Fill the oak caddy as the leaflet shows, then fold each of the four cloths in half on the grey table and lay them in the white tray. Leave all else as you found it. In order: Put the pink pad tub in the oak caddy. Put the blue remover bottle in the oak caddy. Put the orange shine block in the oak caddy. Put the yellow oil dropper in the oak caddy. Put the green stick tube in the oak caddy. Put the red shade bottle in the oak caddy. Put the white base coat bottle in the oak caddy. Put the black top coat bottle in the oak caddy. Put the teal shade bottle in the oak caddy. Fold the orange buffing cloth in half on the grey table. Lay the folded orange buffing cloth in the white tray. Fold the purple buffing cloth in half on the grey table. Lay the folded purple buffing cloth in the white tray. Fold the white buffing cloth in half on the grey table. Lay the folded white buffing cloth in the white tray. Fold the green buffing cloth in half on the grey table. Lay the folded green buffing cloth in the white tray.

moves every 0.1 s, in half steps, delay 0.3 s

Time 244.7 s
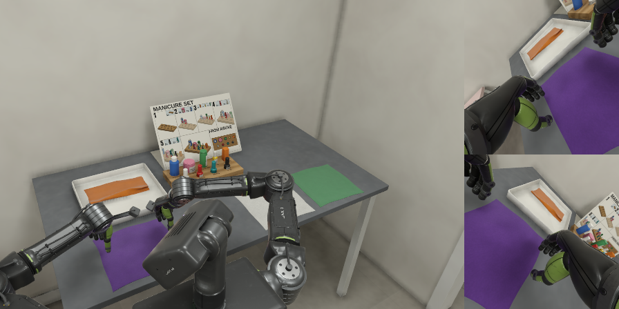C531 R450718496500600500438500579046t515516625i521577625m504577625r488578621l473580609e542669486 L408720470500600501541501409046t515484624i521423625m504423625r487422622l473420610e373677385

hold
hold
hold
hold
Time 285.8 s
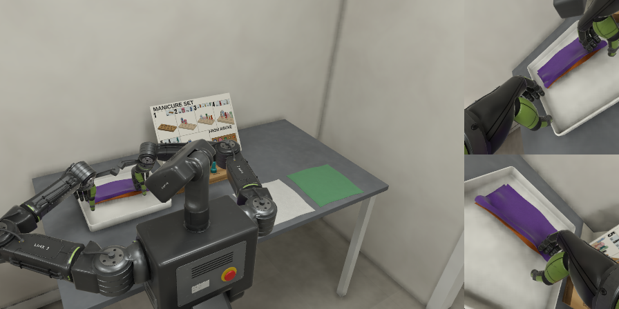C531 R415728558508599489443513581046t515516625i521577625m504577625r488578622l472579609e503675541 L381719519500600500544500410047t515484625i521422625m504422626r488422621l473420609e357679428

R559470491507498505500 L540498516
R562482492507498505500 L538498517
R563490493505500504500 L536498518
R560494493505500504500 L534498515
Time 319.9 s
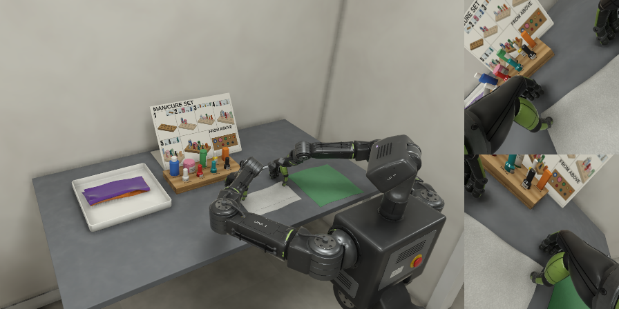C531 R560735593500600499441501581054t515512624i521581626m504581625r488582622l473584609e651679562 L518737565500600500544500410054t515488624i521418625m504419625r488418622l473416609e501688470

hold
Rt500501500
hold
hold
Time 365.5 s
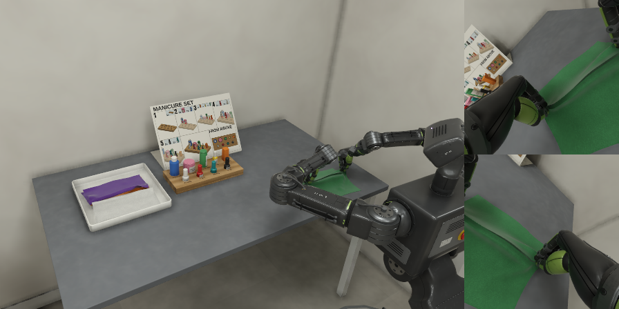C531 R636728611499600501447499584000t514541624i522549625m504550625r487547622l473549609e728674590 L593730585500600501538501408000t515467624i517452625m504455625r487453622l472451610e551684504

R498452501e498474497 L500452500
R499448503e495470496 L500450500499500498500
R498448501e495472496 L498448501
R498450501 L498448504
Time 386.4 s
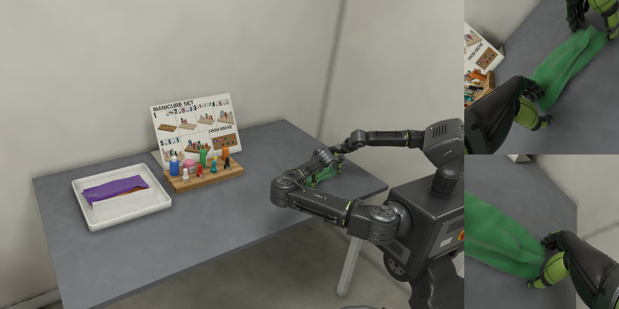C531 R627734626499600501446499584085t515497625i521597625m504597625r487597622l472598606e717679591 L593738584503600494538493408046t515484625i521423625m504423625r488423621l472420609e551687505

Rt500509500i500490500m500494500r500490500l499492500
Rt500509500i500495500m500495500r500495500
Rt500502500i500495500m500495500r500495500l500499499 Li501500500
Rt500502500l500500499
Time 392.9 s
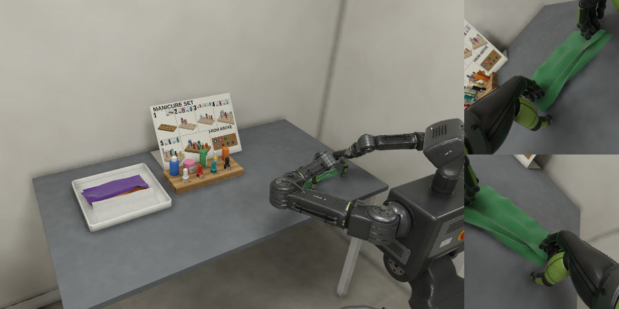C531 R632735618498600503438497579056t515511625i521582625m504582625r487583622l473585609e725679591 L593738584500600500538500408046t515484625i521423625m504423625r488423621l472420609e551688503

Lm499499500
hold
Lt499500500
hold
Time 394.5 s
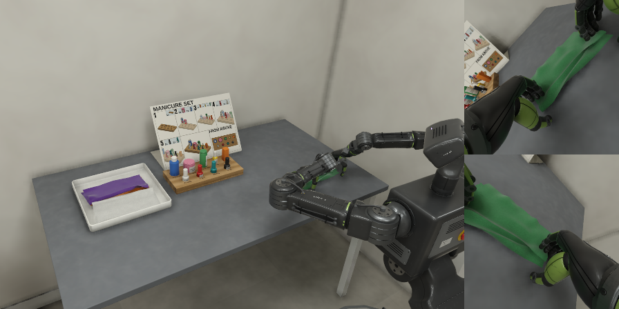C531 R631735619502600498438503579055t515511625i521582625m504581626r487583622l473585609e722679591 L593738584499600502538502408046t514484624i520423625m504423626r488423621l472420609e550689503

R492500509
R492500509
R493498508
R493498508m501502501
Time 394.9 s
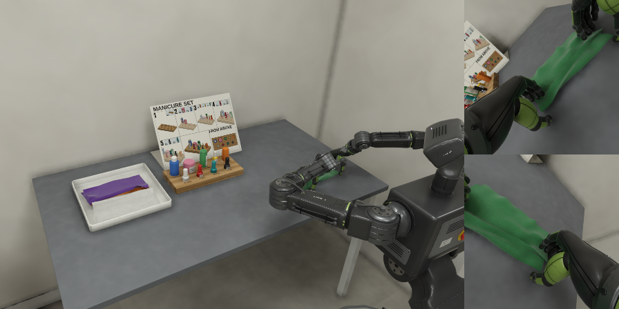C531 R630735621502600498438503579056t515511625i521582625m503582625r487583622l473585609e720679591 L593738584499600502538502408046t515484625i520423625m504423625r488423621l472420609e550689503

R494500506 Lm500500501
R497500502e491496501 Lt500499500
R498500501e497492499
Re496498500
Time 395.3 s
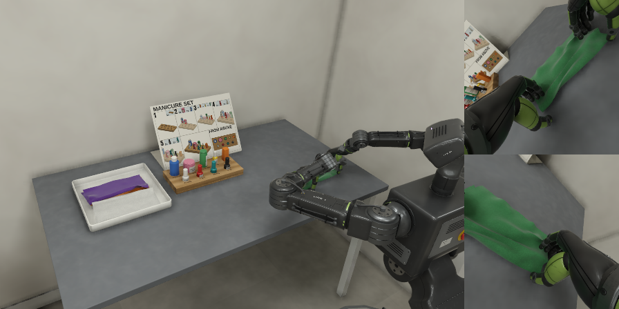C531 R628735623502600498438503579056t515511625i521582625m504583625r487583622l473585609e718680591 L593738584499600502538502408046t515484624i520423625m504423625r488423621l472420609e550689503

R500500500m500503500
hold
hold
Lm500499500
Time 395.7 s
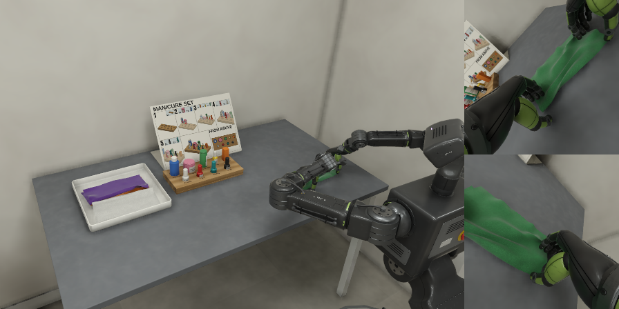C531 R627735624502600498438502579056t515511625i521582625m504582625r487583622l473585609e718679591 L593738584499600502538502408046t515484624i520423625m504423625r488423621l472420609e550689503

Rt500505500i500496500m500497501r500495500l500495500
R502494499m500496500 Lt500501500
R502486496501500502500i500496500m500495500
R505482493504500502500t500507499i500497499m500498499r500495500l500496500
R508480491504500502500t500501500i500499500m500498500r500499500l500500501
R510482485504500502500t500506499i500496500m500498500r500495500l500495500
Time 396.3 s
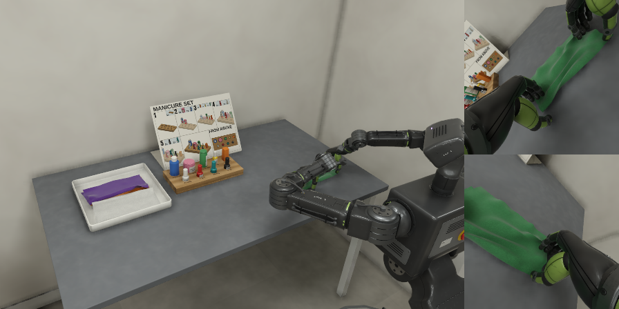C531 R627735624502600498438503579051t515514625i521579625m504581626r487579622l473581609e718679591 L593738584499600502538502408046t515483624i520423625m504423625r488423621l472420609e550689503

R514488480504500502500t500498500i500501500m500499500r500502500l500501500
R517496477504500502500i500501500
R515500478502500503500 Lm500498501
R511506482
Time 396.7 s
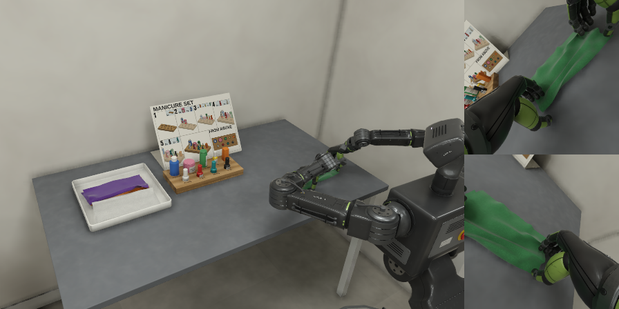C531 R629732622500600501438499579043t515519624i521576625m504577625r487576622l473578609e721677591 L593738584499600502538502408046t515484624i520423625m504423625r488423621l472420609e550689503

R506510487
R505512493
R502512496
R501512497
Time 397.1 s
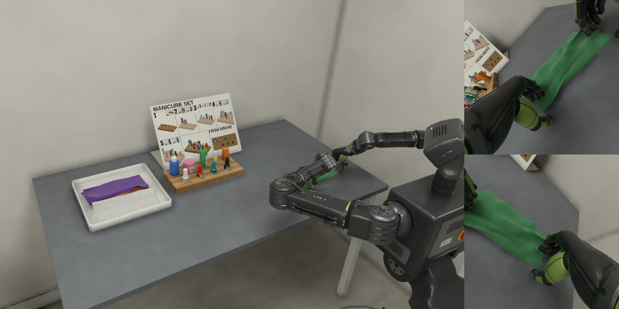C531 R631732618498600502438497579045t515517624i521577625m504577625r487578622l473579609e725678591 L593738584499600502538502408046t515484624i520423625m504423625r488423621l472420609e550689503

R499508498 Lt500499500
R500504500
R502502499
Rm500500501 Lm501498500
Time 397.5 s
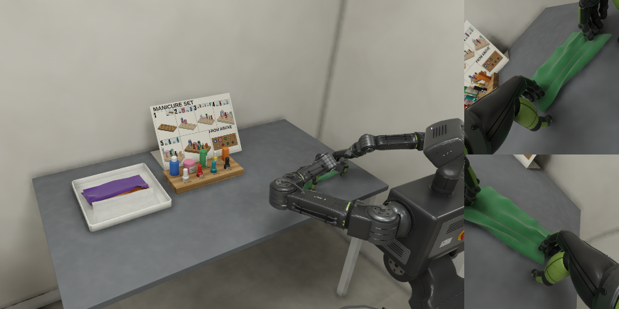C531 R632735617498600502438497579045t515517624i521577625m504577625r487578622l473579609e725679591 L593738584499600502538502408046t515484624i520423625m504423625r488423621l472420609e550689503

hold
hold
Rt500505500i500495500m500495500r500495500l500495500 Lt500495500i501505500m500504500r500505500l501504500
Lm499505500
R502500499500500500500i500495500m500495500r500494500l500495500 Lt500495500i500505500r500505500l500504500
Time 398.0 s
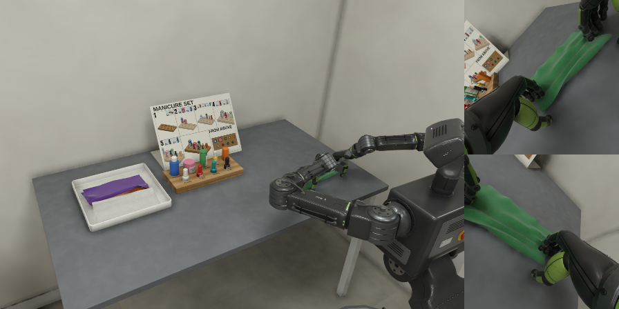C531 R632736617498600502438497579045t515517624i521577625m504577625r487578622l473579609e725680591 L593738584499600502538502408046t515484624i520423625m505422625r488423621l472420609e550689503

Rt500504500i500496500m500495500r500494500l500495500 Lt500495500i500505500m499505500r500505500l500504500
R501500497i500496500m500495500r500494500l500495500 Li500505500m500505500r500505500l500504500
Rt500503500i500496500m500495500r500494500l500495500 Lt500495500i500505500m500505500r500504500l500504500
Rt500503500i500496500m500495500r500494500l499495500 Lt500495500i500505500m500505500r500504500l500505500
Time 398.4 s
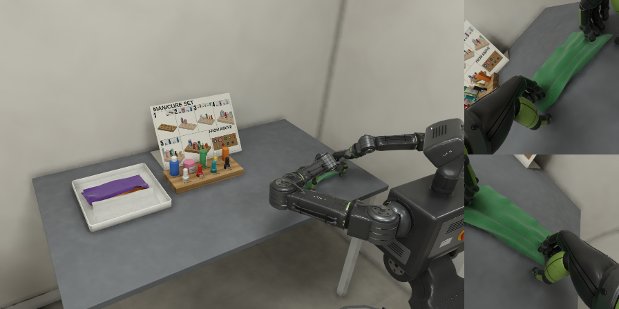C531 R632736618498600503438496579037t515521624i521572625m504574625r487573622l473574609e725680591 L593738584499600502538502408039t515481625i521427625m504426625r488427621l473424609e550689503

Rt500504500i500496500m500495500r500494500l499495500 Lt500494500i500505500m500505500r500504500l500505500
Rt500504500i500496500m500495500r500494500l500495500 Lt500494500i500506500m500505500r500504500l500505500
Rt500504500i500495500m500495500r500494500l500495500 Lt500494500i500506500m500505500r500504500l500505500
Rt500504500i500495500m500495500r500494500l500495500 Lt500494500i500507500m500505500r500504500l500506500
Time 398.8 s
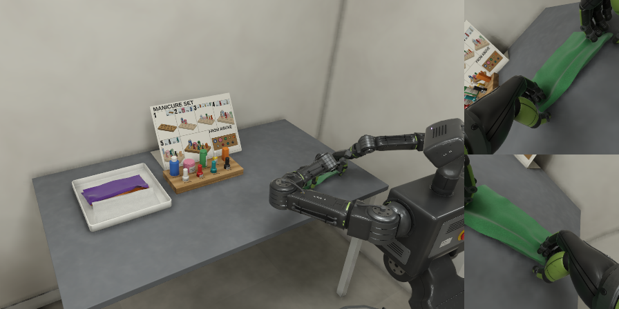C531 R632736617497600503438496579028t515525624i521568625m504569625r487565622l473568609e725680591 L593738584499600502538502408030t515476625i521432626m504432625r488433621l472429609e550689503

Rt500504500i500495500m500495500r500494500l500495500 Lt500494499i500507499m500505500r500504500l500506500
Rt500504500i500495500m500495500r500494500l500495500 Lt500494500i500508499m500505500r500504500l500506500
Rt500504500i500495500m500495500r500494499l500495500 Lt500495500i500508499m500505500r500504500l500506500
Rt499504500i500495500m500495500r500494499l500495500 Lt500496500m500505500r500505500l500506500
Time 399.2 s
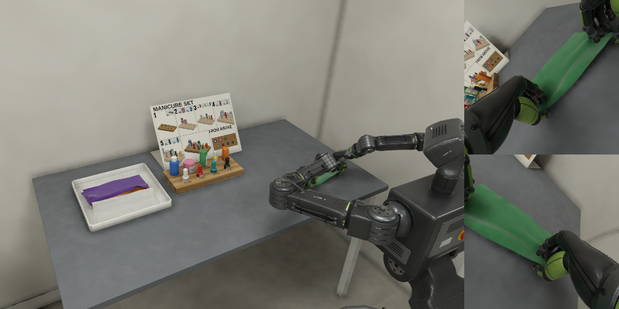C531 R632736618498600503438496579017t515530624i521561625m504563625r487557622l472561609e725680591 L593738584499600502538502408015t515468625i521438626m504438625r488439621l472437609e550689503

Rt499505500i500495500m500495500r500495500l500495500 Lt500495500i500507500m500505500r500505500l500506500
Rt500505500i500494500m500495500l500495500 L501500497t500494500i500506500m500505500r500505500l501506500
Rt500506500i500494500m500495500l500495500 Lt500493500i500507499m500505500r500505500l501505500
Rt500506500i500493499m500495500 Lt500491499i499507498m500506500r500505500
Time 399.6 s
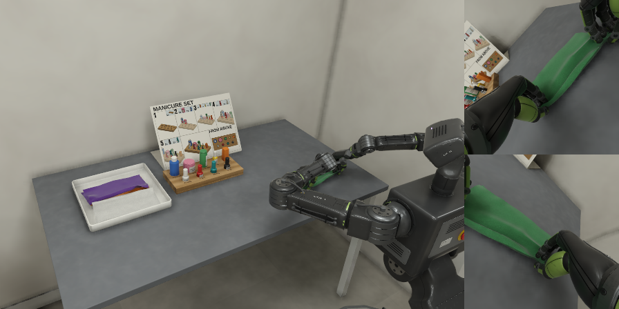C531 R632735617497600503438496579007t515534624i521555626m504558625r487549621l472555609e725680591 L593738584499600502538502408004t515463625i521445626m504444625r488444621l472445610e550689503

Rt500507499m500494499 Lt500496499i499505499m500506500r500505500
Rt500506499i500497499m500494499 Lt500489496i499508497m500503498
Rt500503499i499498499m500494499 Lt501481494i498512496m501504497
Rt501510497i499495498m500497498 Lt502475491i498513495m501505497
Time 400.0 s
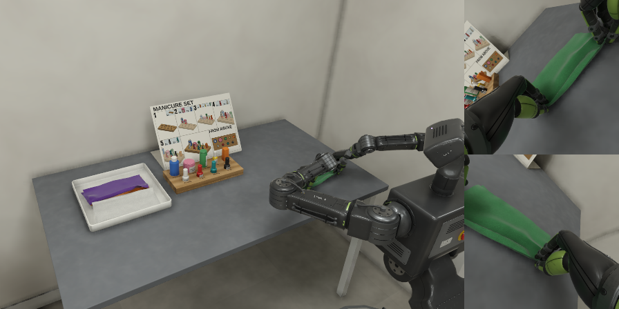C531 R632735617497600503438496579001t515537625i521552626m504554626r487547622l472549609e725680591 L594738584499600502538502408000t515462626i522447626m504449626r488450622l473450610e550689503

Rt501517494i499491497m500496497
Rt502523492i499488496m500494497
hold
hold
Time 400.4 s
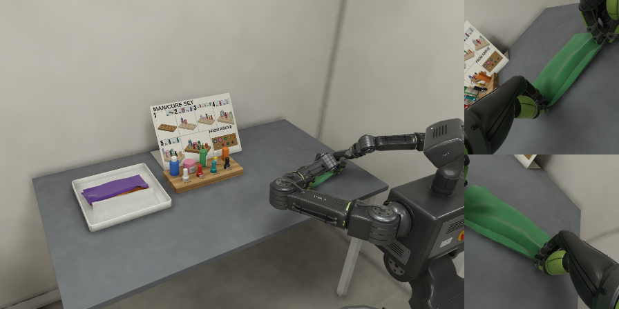C531 R632736617498600503438496579000t515538625i521552626m504553626r487547622l472549609e725680591 L594738584499600502538502408000t515461626i521448626m504451626r488453622l473451610e550689503

Rt502522492m501493497
Ri497488495
hold
hold
Rt502522492
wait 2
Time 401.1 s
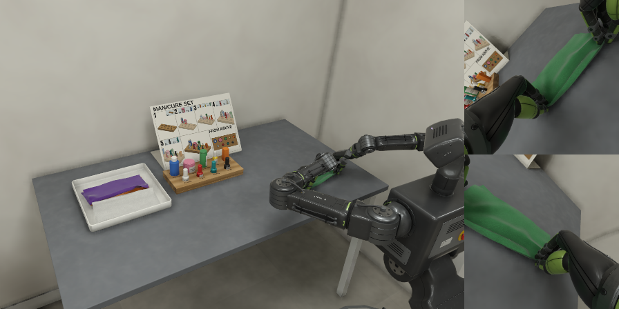C531 R632735617498600503438497578000t514539625i521552626m504553626r487547622l472549609e725680591 L594738584499600502538502408000t514461626i521448626m504451626r488453622l473451610e550689503

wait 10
R502496499t503523491i499486495 L497498499t503475491i499515494m500505497
R500492500t503524490i499485494m501492496 L497492499t503474490
R500486500t503525490 L498486501
R498480501e497482499 L497480502
R498478501500502500500e497482499 L497476502500498500500t502474490i497515494
R499478503499502498500 L497476502
R499478503 L498478504499500498500e503482505
